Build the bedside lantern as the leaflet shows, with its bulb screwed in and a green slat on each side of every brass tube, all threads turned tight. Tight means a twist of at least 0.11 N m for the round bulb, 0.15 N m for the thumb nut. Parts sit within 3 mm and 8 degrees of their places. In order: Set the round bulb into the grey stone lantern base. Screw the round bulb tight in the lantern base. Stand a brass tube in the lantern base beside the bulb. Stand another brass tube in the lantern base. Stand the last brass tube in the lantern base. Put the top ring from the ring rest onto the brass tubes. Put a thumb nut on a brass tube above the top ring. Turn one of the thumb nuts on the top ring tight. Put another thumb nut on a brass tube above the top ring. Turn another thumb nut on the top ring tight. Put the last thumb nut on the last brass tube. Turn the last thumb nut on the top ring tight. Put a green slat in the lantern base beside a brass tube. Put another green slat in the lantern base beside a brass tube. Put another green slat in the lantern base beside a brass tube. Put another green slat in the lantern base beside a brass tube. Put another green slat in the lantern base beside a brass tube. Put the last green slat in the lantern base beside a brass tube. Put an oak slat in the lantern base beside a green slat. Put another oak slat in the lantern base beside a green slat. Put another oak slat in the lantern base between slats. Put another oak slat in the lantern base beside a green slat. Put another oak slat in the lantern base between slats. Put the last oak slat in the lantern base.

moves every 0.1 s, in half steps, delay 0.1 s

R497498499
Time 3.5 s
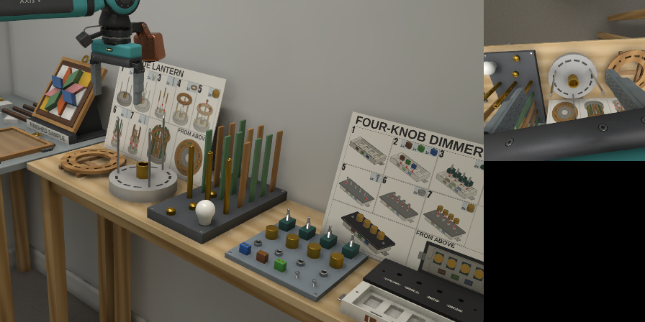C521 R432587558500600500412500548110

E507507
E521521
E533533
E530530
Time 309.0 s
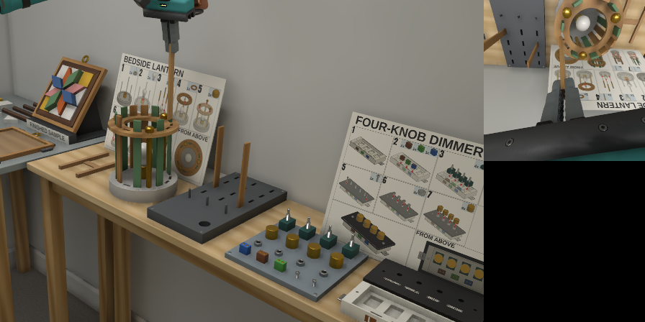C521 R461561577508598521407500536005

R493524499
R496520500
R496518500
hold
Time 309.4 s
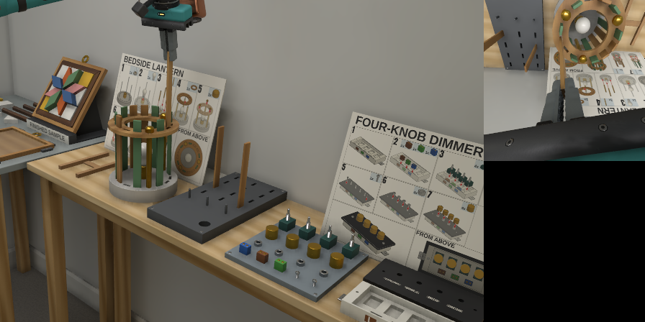C521 R460566577508598521407500536005

hold
R497498499
hold
hold
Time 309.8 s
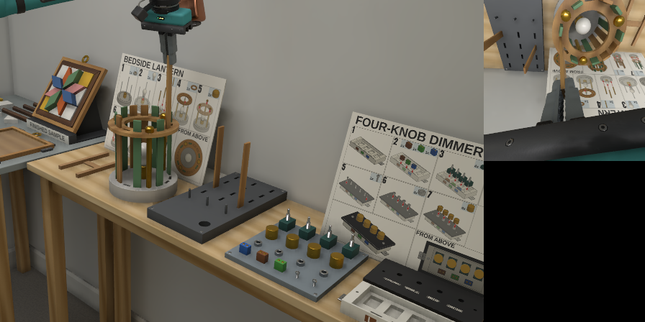C521 R460567577508598521407500536005

hold
R496522500
R494546501499500498500
R494560501
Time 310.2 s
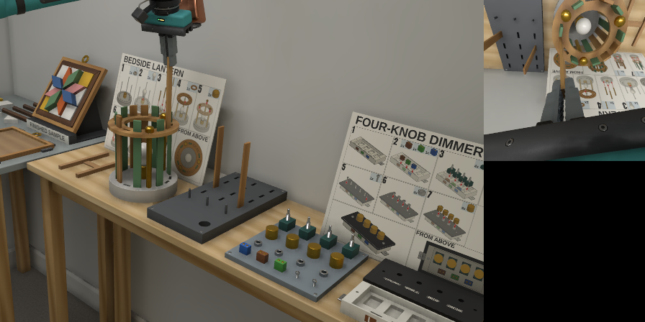C521 R460571577508598520407500536005

R496560500
R496556497
R496556497
R496554497
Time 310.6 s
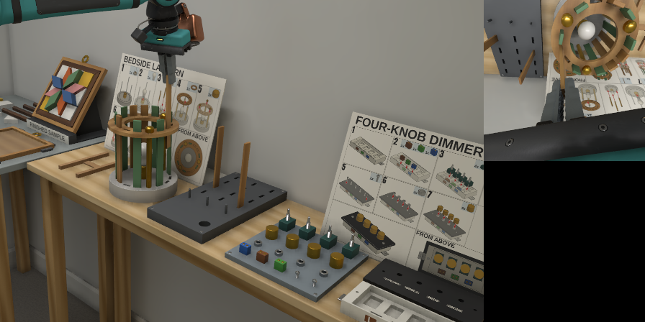C521 R460582577508598520407501536005

R496554500
R497554499
R497554499
R497548499
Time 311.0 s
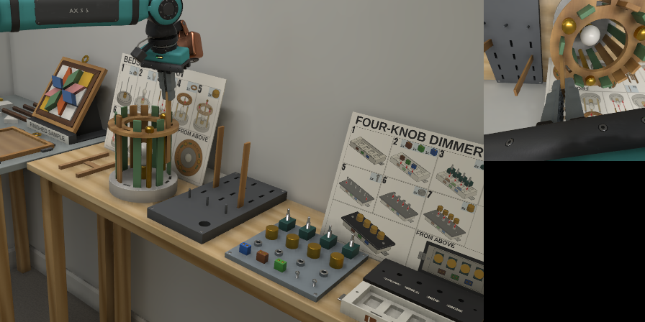C521 R460592577508598520407501536005

R497542499
R496538500
R497536499
R497536499
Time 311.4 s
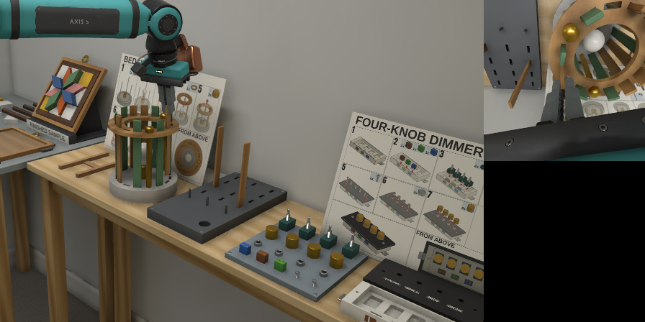C521 R460600577509598520407501536005

R497534499
R497522499
hold
hold
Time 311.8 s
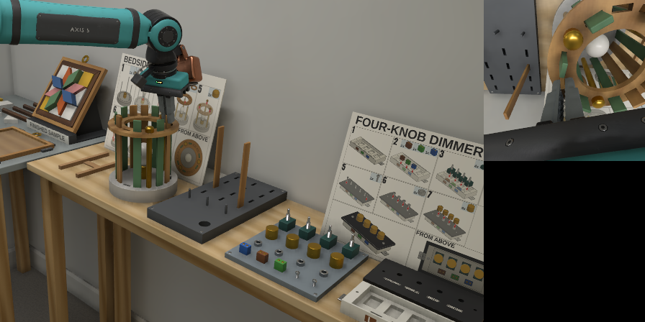C521 R460605577509598520407501536005

R496498500
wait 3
R497504499
R497510499500500500519
hold
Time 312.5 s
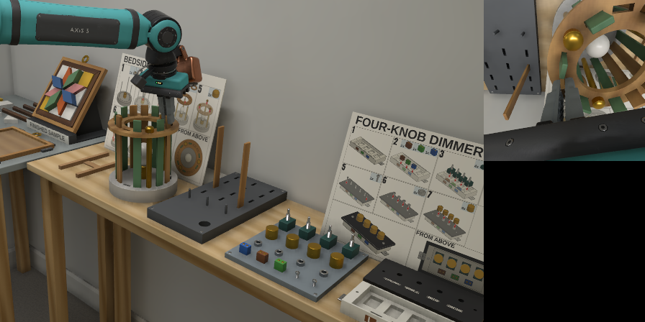C521 R460606577509598520407501536013

hold
hold
R497494499
R497474499
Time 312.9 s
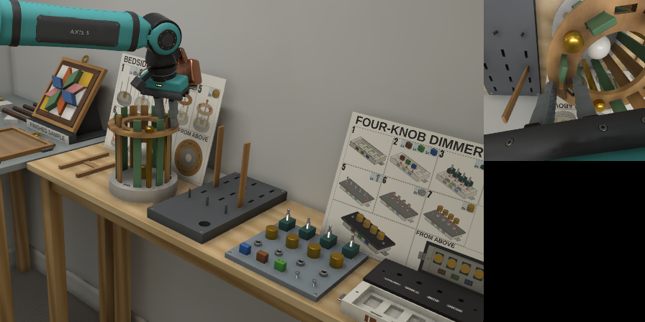C521 R460606577509598520407501536024

R502452499500502500500
R530440503496510504500
R565444505489518510508
R598468508484524513500
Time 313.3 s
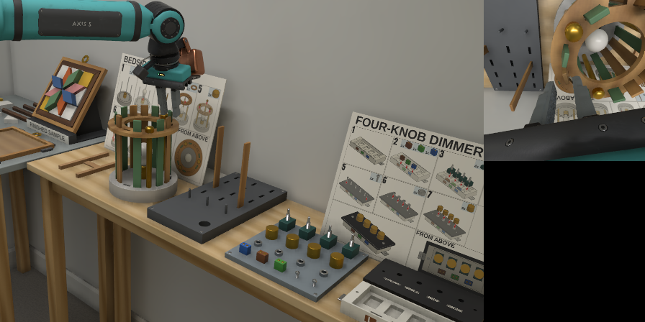C521 R465597577507598517409500541029

R616490508482528512500
R620512507481530511500
R613530508480530510500
R583554505483524507500
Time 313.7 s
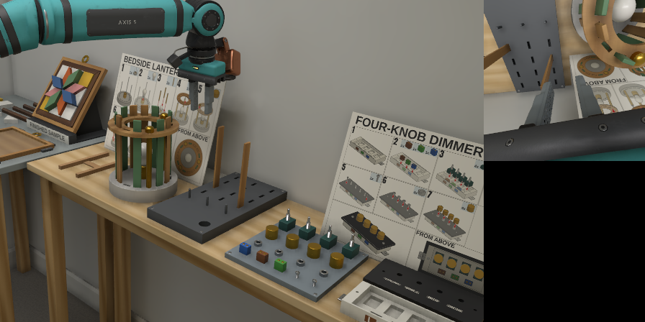C521 R485598579502600505417498556032

R550570501488518504500
R519564498
R504548499
R499526498
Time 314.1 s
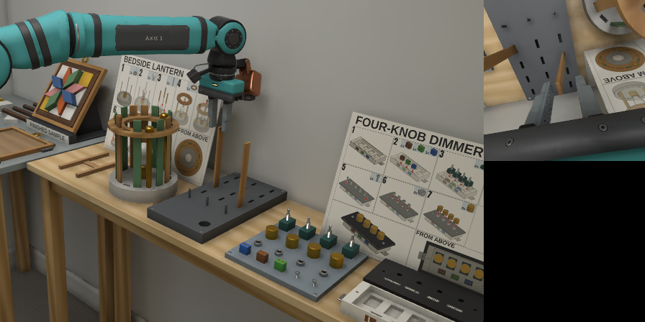C521 R492611579500600500422500562032

hold
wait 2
R497498500500500500468
hold
hold
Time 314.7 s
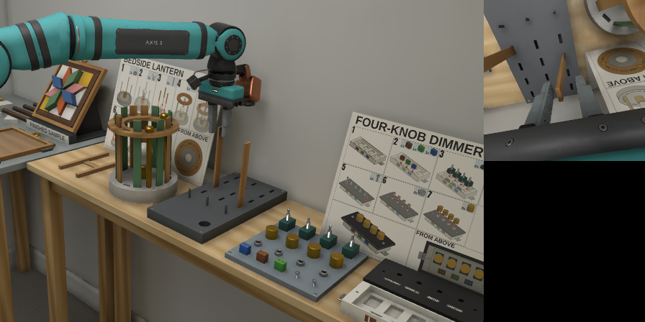C521 R492612579500600500422500562032

hold
hold
hold
R497492500
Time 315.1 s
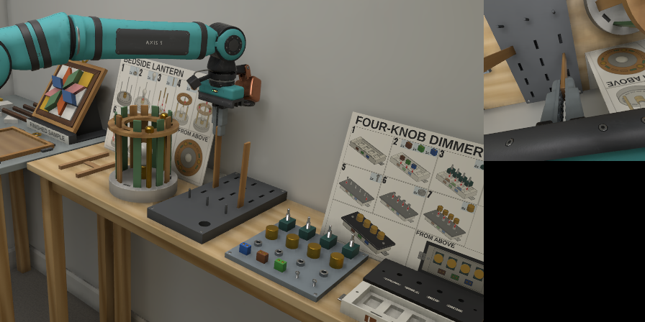C521 R492612579500600500422500562005

R497466500
R497434500
R497400500
R497380500
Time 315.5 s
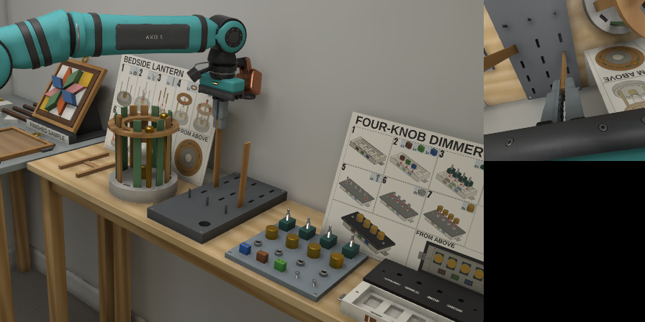C521 R492602579500600500422500562005

R499370498
R499366498
R499366498
R494368499500502500500
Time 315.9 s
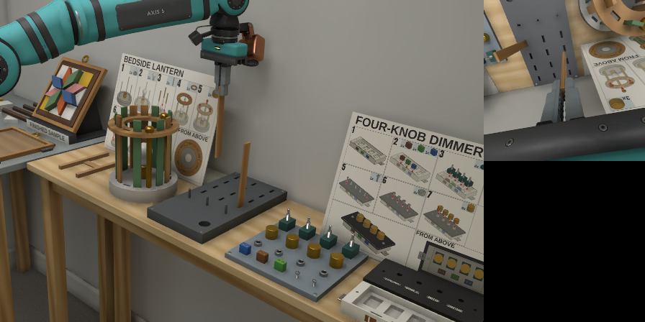C521 R492579579500600500422500562005

R488384497500510500500
R477402493500518500500
R460432489498530501500
R446456487499538501500
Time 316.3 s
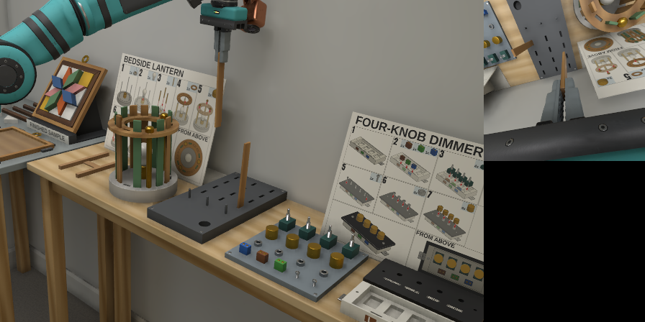C521 R489562579500600500428500569005

R435474485500544500500
R431480483500544500500
R430484483500544500500
R431488484500544500500
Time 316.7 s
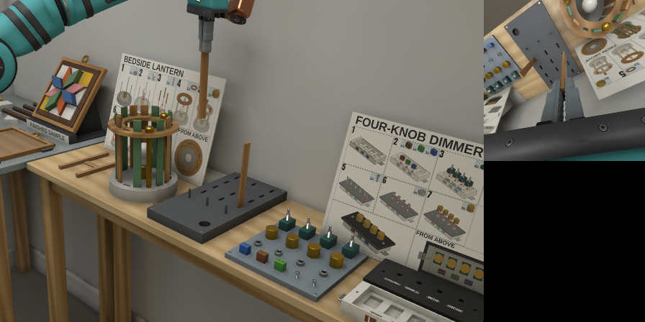C521 R478558576500600500449500586005

R431490483500544500500
R430490483500544500500
R430490481500544500500
R430492483500544500500
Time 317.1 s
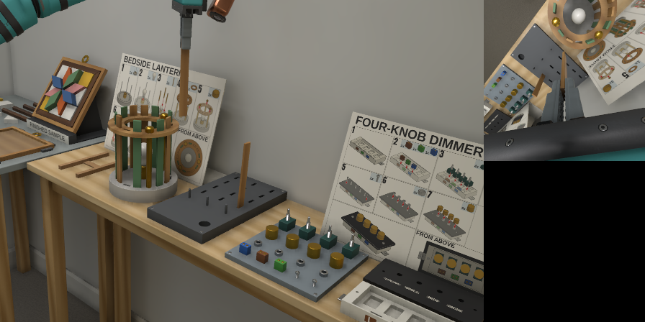C521 R466557573500600500474500597005

R430494483500544500500
R430494482500544500500
R430494481500544500500
R429494482500544500500
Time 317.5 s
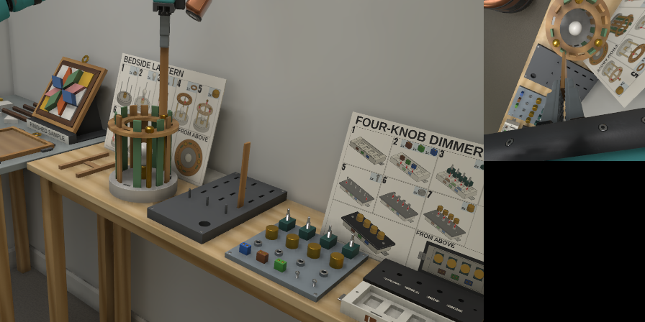C521 R454557570500600500502500600005

R430496483500544500500
R430496484500544500500
R431498482500544500500
R432498482500544500500
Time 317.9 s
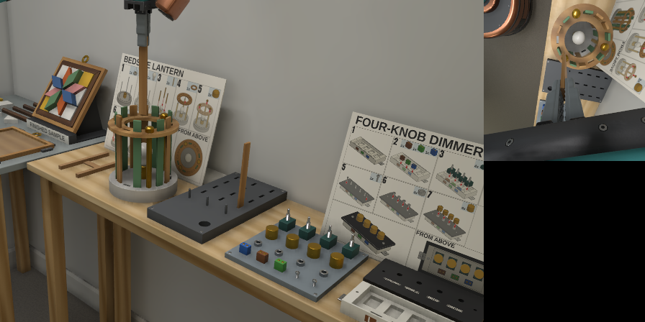C521 R442557567500600500529500596005

R444504486500536500500
R458510490500526500500
R475508493500514500500
hold
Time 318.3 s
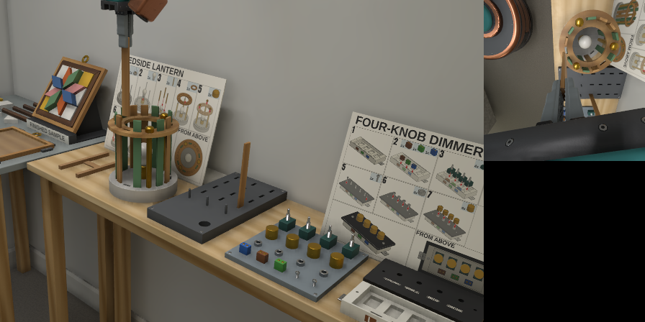C521 R435558565500600500545500589005

R496498497
hold
hold
R499508503
R501520506
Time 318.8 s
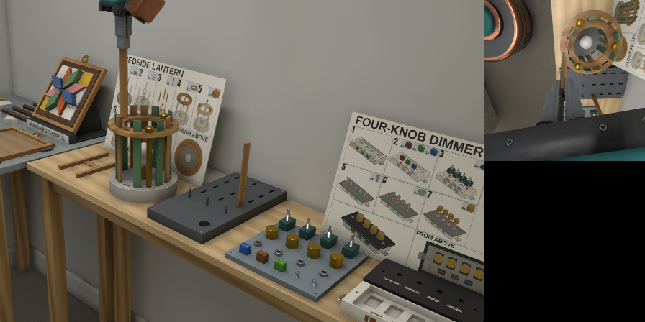C521 R434559565500600500546500589005

R503528510
R503528510
R501526506
R499524503
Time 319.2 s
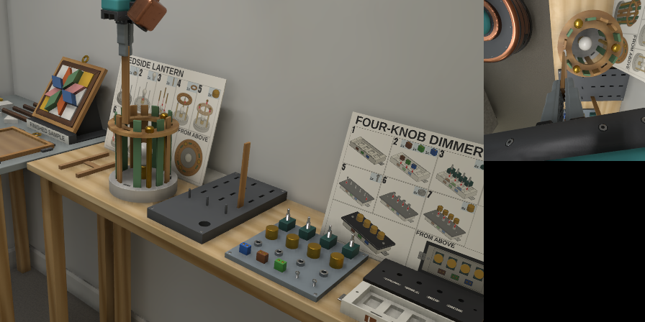C521 R435564567500600500546500589005

R497522499
R497520499
hold
hold
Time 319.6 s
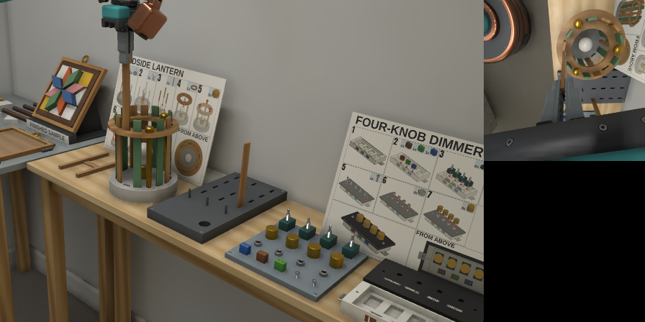C521 R435568567500600500546500589005

R497500499
hold
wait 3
R497522499
R497546499
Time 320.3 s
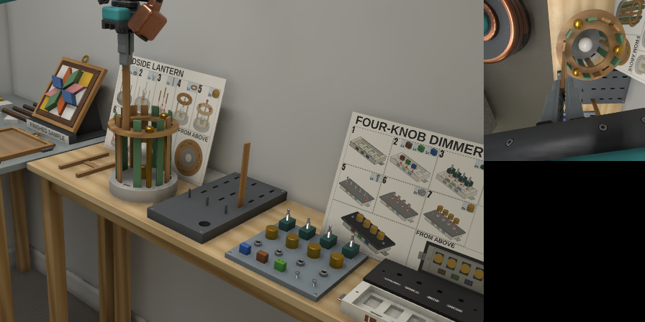C521 R435570567500600500546500589005

R497562499
R497560499
R497556499
R496554497
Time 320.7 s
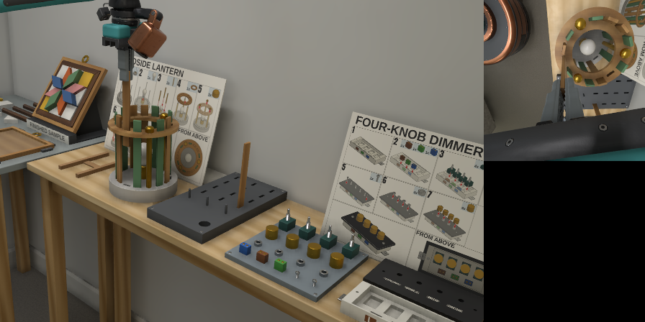C521 R435580567500600500546500589005

R496554497
R496554497
R497554499
R497554499
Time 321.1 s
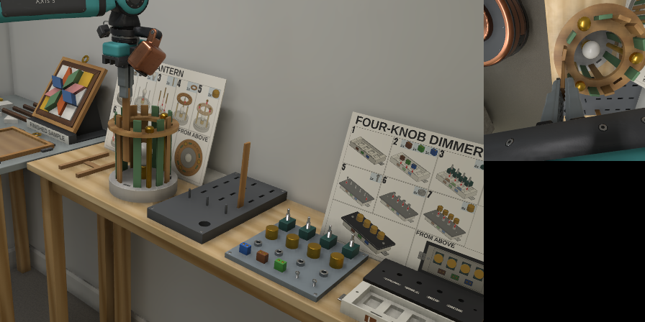C521 R435590567500600500546500589005

R499550498
R497542499
R497538499
R497536499
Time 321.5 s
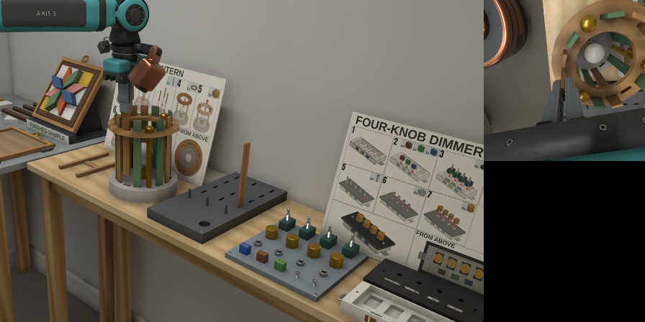C521 R435599567500600500546500589005

R499536498
R499534498
R497522499
hold
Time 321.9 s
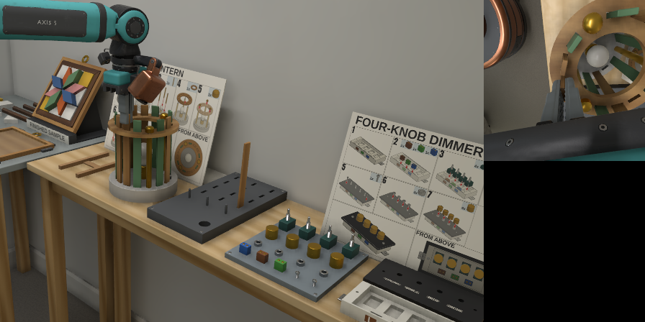C521 R435605567500600500546500589005

R497500499
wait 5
R499498498
hold
hold
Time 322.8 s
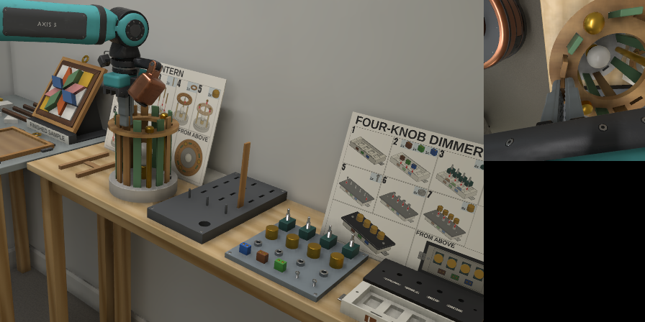C521 R435605567500600500546500589005

hold
R497504499
R497510499500500500519
R497510499
hold
